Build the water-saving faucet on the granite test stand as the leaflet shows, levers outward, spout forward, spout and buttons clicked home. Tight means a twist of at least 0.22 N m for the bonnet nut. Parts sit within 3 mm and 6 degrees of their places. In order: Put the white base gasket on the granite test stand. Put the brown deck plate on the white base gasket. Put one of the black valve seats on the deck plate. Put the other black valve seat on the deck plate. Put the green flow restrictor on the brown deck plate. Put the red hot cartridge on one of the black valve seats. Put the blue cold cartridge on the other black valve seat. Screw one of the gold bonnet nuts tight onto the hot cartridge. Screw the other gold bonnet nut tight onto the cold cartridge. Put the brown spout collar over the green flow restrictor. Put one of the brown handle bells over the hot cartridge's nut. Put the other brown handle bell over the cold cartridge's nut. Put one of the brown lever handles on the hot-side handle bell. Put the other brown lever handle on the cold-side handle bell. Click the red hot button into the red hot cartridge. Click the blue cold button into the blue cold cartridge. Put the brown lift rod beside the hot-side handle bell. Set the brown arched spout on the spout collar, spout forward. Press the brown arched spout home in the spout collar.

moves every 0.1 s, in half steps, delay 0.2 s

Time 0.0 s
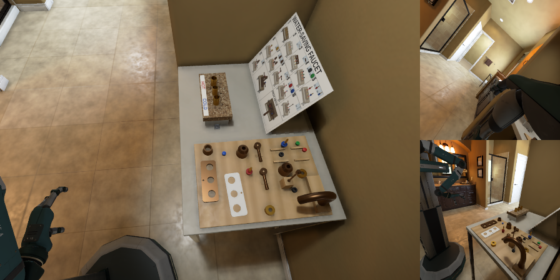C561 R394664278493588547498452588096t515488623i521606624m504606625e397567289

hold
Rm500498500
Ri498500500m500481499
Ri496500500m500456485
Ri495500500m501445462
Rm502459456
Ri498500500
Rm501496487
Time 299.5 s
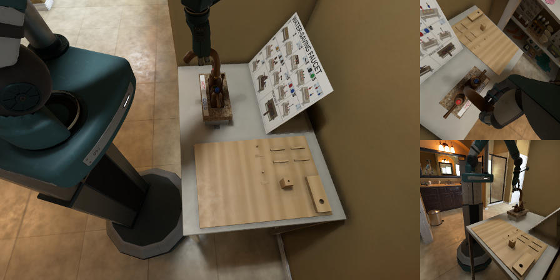C561 R498621396497580560504560420021t515529624i524565625m506566625e458491345

R501524498
hold
hold
Rm499489495
hold
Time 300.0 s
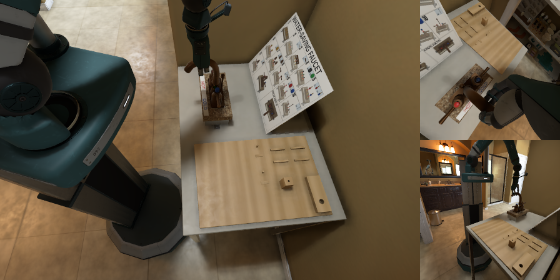C561 R498629397497580560504560420021t515529624i524565625m506566625e462497351

hold
hold
R500500500499500502500
R503504499497498503500
R503506499497498503500m500491497
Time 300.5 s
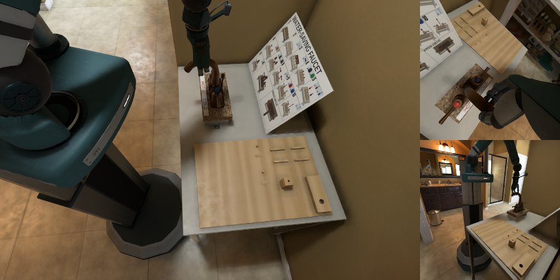C561 R498629397497580560504560420021t515529624i524565625m506566625e462497351

R503510499
R501512498499500502500
R501516498
R500518500
R500520500500500500500
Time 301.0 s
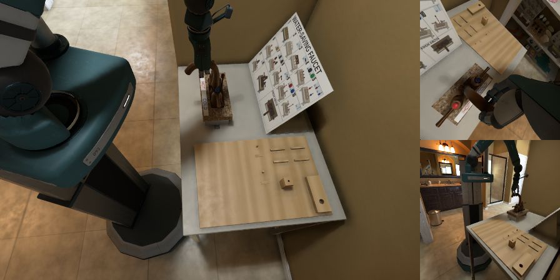C561 R498632396495581558504559419021t515529624i524565625m506566625e464499352

hold
R501504498
hold
hold
R500502500t501521493i498489497m499488495
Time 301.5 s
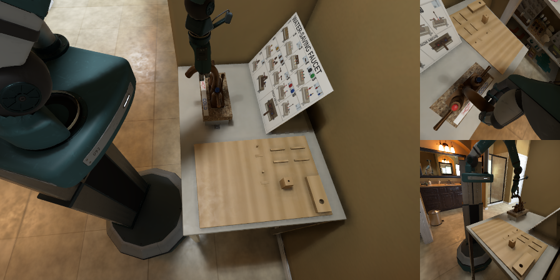C561 R498636396495581558504558419021t515529624i524565625m506566625e466501354

R502506501t502523492i498488496m499487494
R502510501
R502510501t502524492
R504512500t503525492i499489497
R506514500
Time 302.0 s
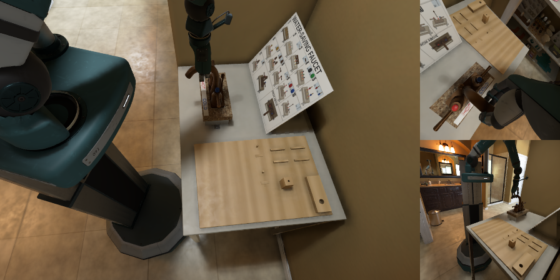C561 R499637397495581558504559419021t514528624i523563624m506565624e466502354

hold
Rt505527491i499492498m500491497
R504510502
hold
Rt506531489i499492497
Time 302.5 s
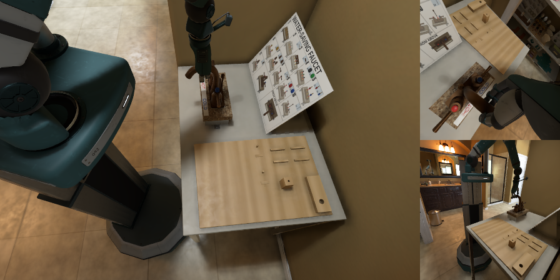C561 R499638396495581558504559419020t513527624i523561624m506563623e467503355

R504506502i499489496m499489496
R501502498500502500500t501513495i498487495m499490496
hold
Ri498488496m500493498
Rt501514494
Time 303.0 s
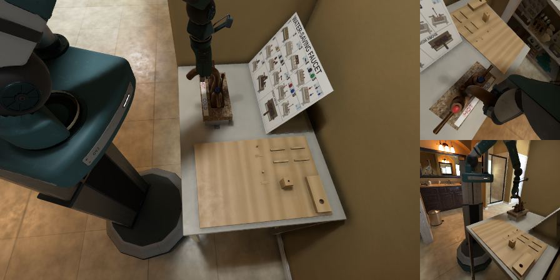C561 R499639397495581558503558419000t516544620i522556622m505555621e467504356

Rt502515494i499489496
Rt502518492i499487495m500494497
R502500496t502519491i498486494m500493496
R502502496t502520491i498485494m500492497
Rm499493497
R503502497
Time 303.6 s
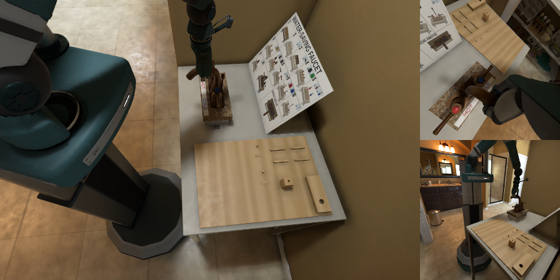C561 R499640397496581558503558419000t516544621i523555623m506552621e468504356

Rt502522490
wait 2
R505504498
hold
R505504498
hold
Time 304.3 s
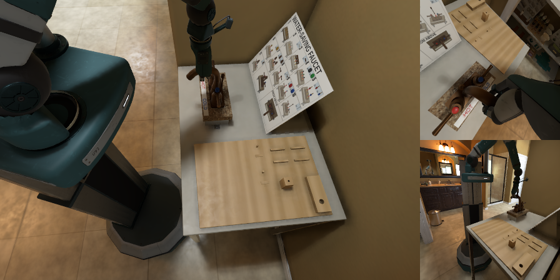C561 R499640397496581558502558419000t516543621i525554623m505550621e468504356

R505504498
hold
Rt501521491m500496498
R503498497t501518492i496487495m500497499
R501494498t501517493i496488495m500498499
R499490497t501516493i496488495m500498499
R497486497t501515494m500498499
R495482496t500514495
R493480495t500513495
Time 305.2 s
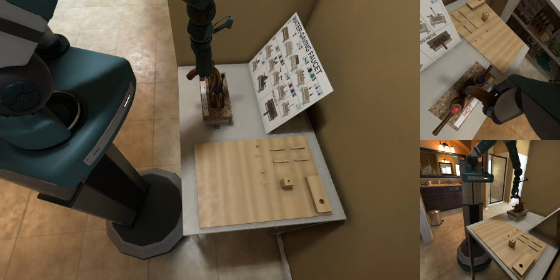C561 R499639397496581558502558419000t516543621i524555623m506552622e467504356

R492480492501498498500t502516493i498491497m500495497
Rt503517492m500494497
R500500500500498500500
Rt503515493i498491497
hold
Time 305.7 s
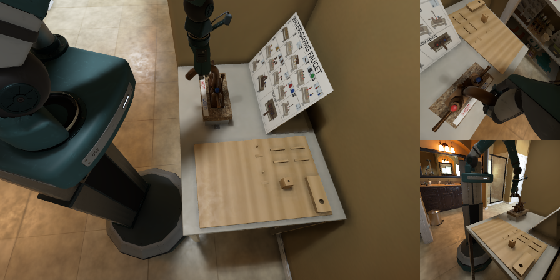C561 R498637396495581559503559419000t516545621i524556624m506553622e466502354

hold
hold
R500494500
R499490502500502500500
R499490502499504502500
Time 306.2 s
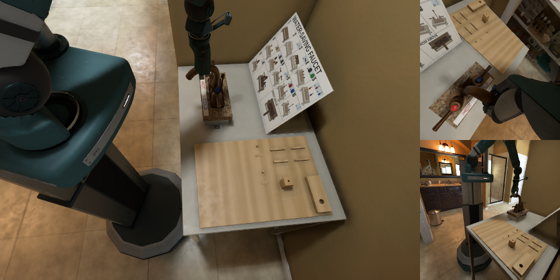C561 R498637397495581558504559419000t516546620i524556624m506553622e466502354

R501494503497506501500t502514494i497489496
R503498503499506502500
R501500503500506500500
R499498502500506500500
R499498502497506501500
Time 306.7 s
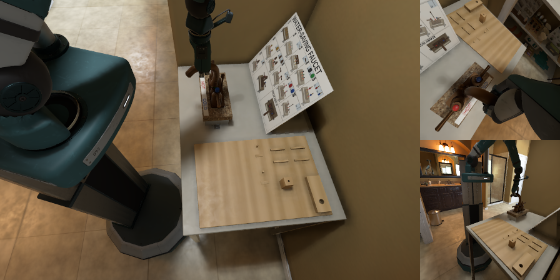C561 R499636397497582558500558418000t516546621i523556624m506552622e466501354

R501498503497506501500
R501500503497506501500
R501498503500506500500
R501498503500506500500
R501498503498506499500
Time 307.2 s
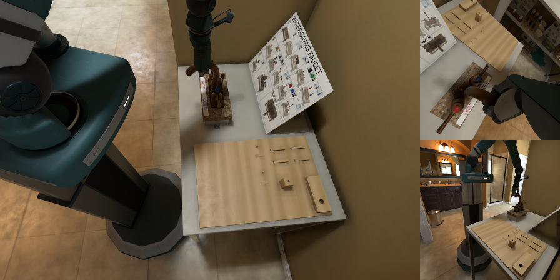C561 R499635398499582557495556418000t516546621i523556624m506552622e466502355

R501500503497506501500
R502498501497506501500
R502498501500506500500
R500498500500504500500
hold
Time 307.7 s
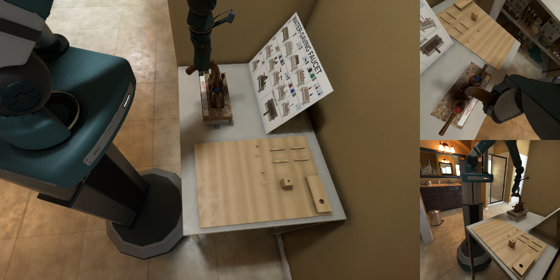C561 R499635399502583556490555417000t516546621i523556624m506552622e466502356

Rt501513495
hold
R500498500
hold
hold
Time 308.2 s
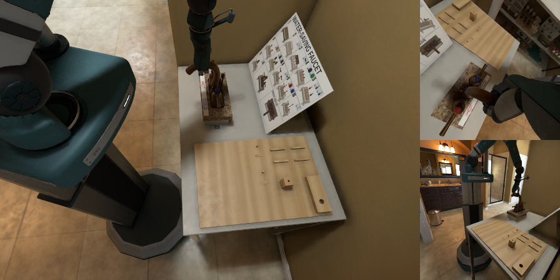C561 R500635399503583556489555417000t516545621i523556624m506552622e466502356

R503498499
R505498498
R505498498500502500500
R505500498
R504502500
R503504499
R500504500
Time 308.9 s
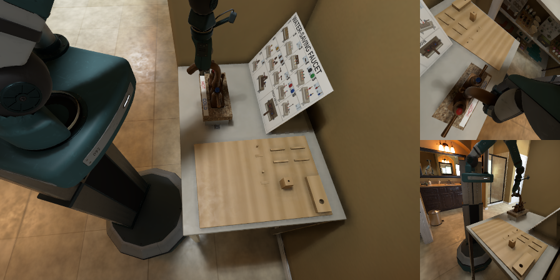C561 R501635399503583555488555418000t516545621i523556624m506552622e466503356

R498504499
hold
hold
hold
hold
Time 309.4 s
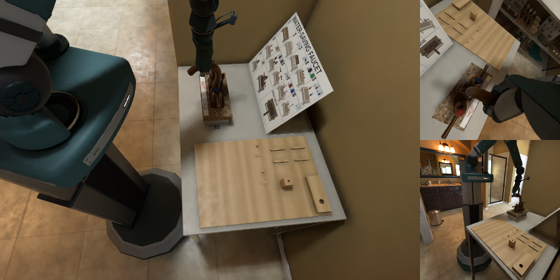C561 R501637399503583555488555418000t516545621i523556624m506552622e467504356

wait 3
R497500501t501510496i499491497m499496499
R495504502t501507498i500492498m499498500
R494504504500498500500t500505499i500493498m500499500
R494504504t500504499i499494498
R494504504500498500500t500504498i499495498m500499499
R492506503500498500500t501504499m500499500
R494504504t501503499i499496499
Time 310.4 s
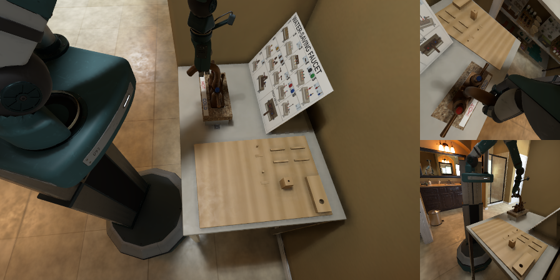C561 R500638400502583555489555417000t515543622i524556625m506553623e467504357

R494504504500498500500
R494504504i499497499m500499499
R492504503500498500500i499495499
R492504503500498500500
R494504504500498500500i499496499
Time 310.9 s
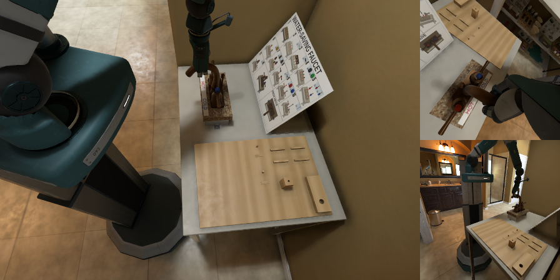C561 R498639401502583555491555417000t515543622i524556625m506554624e466505358

R497502503
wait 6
R498500499t501502500i500498500m500499500
Rt500499500i500499500m500499500
Rt500498500i500502500m500502500
Rt500496500i500504500m500504500
Rt500489501i501511500m500512501
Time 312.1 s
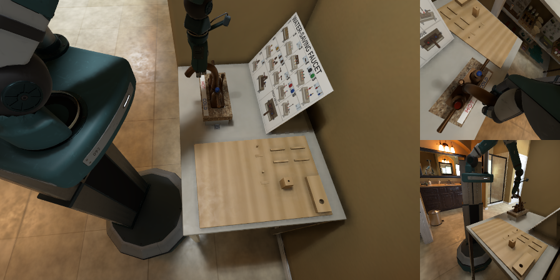C561 R497640402501583556491555417000t515541623i524557626m507554624e466506359

Rt500476501i500522499m500524500
Rt500478501i500519499m499525499
R501500498i499512500m500515500
Ri500503501m500503501
Rt500497500
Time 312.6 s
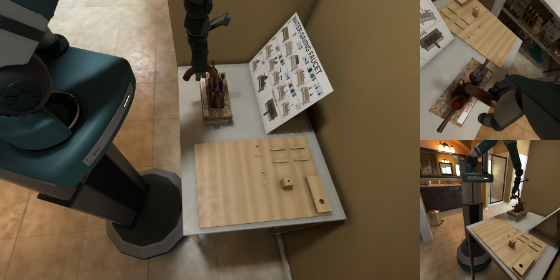C561 R497640402501583556491555417040t515521624i524576625m506577624e466506359

Ri500499500m500497501
hold
hold
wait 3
R500494496
R499484487500502500500
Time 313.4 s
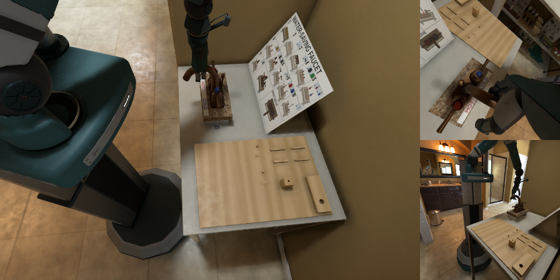C561 R497640402501583555491555417050t515514624i524579625m506579625e466506359

R498476478
R499472476500504500500
R499472476500504500500
R498470478500504500500
R499470482
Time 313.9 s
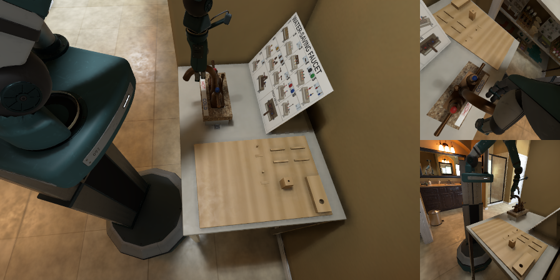C561 R497635397502583556490555417050t515514624i524579625m506579625e465502356

R500474489
R500482496
R500490500
hold
hold
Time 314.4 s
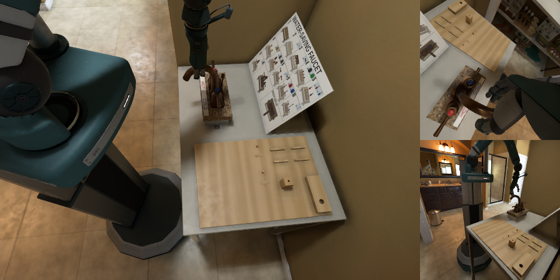C561 R497629394503583556489556418050t515514624i524579625m506579625e462497351

hold
R500486500503494499500t500512500i500488500m500488500
R500472500503486497500
R499476497506474496500t500511500i500488500m500487500
R499490497509466495500t500510500i500492500m500494500
R500498500509462495500t500508500m500494500
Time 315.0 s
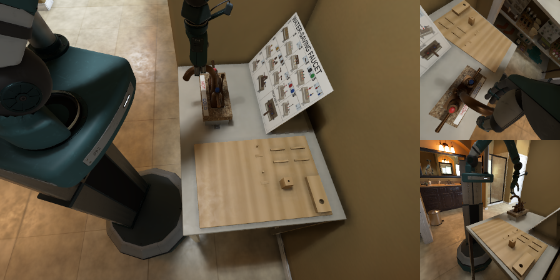C561 R497626394501582557493557418033t515522624i524570625m506570626e461495349

R499498502508462492500t500503500i500495500m500495500
R497498501508462492500t500503500
R498498499508460492500t501506498i499495499m500496498
R500498500506460492500t500502500i500499500m500500499
R499498502506462490500
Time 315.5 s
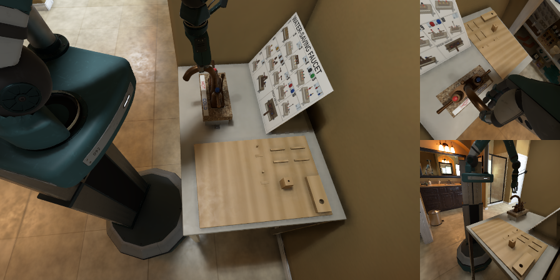C561 R496625395486579560522562425014t515531624i524561626m506561626e460493346

R499498502506462490500m500501501
R497498501505462489500
R499498502505462489500
R498498504503462488500
R497498501503462488500
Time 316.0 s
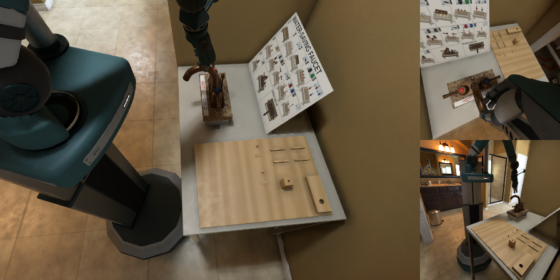C561 R495624395472578557552562441012t515533624i524560626m506560625e460492345

R497498501503462488500
R497496503504462486500
R498496504502462486500
R497498503502462486500
R497498503499462487500
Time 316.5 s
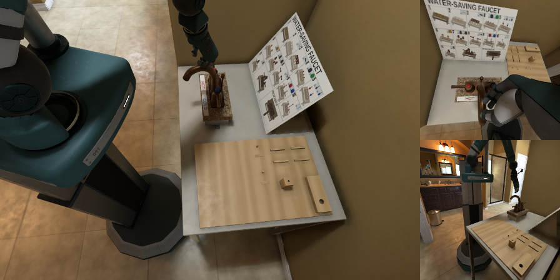C561 R494624395463580547575556465012t515533624i524560626m506560625e459491344

R496496505500464485500
R496496505500464485500
R496496505500464485500
R497496503498464484500
R495498502498462484500
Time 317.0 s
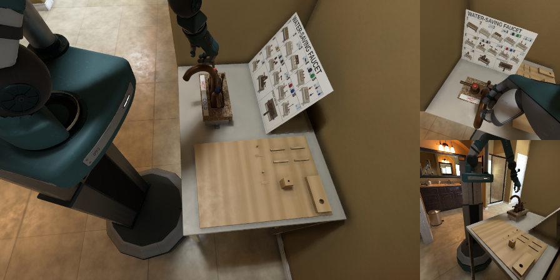C561 R493623395460585533590544496012t515533624i524560626m506560625e458490343

R494498504499462482500
R494498504499464482500
R494496504499464482500
R494496504497464481500
R494498504497466481500
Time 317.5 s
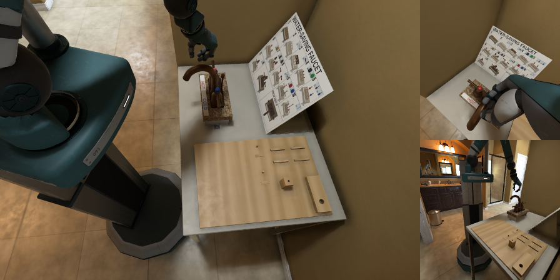C561 R493623396464591520592531523012t515533624i524560626m506560625e457490343

R494498504497466481500
R492498503497464481500
R492496503495464481500
R492496503495466481500
R492498503495466481500
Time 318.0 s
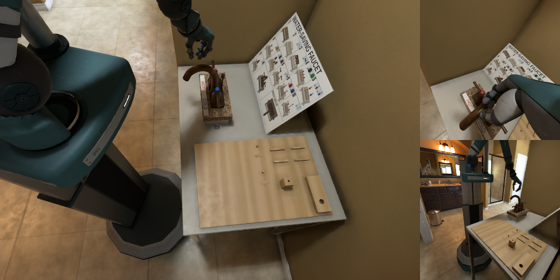C561 R492622396475597507584518551012t515533624i524560626m506560625e456489343

R492498503496466479500
R492498503496466479500
R493498501496466479500
R491498501496468479500
R492498503494468478500
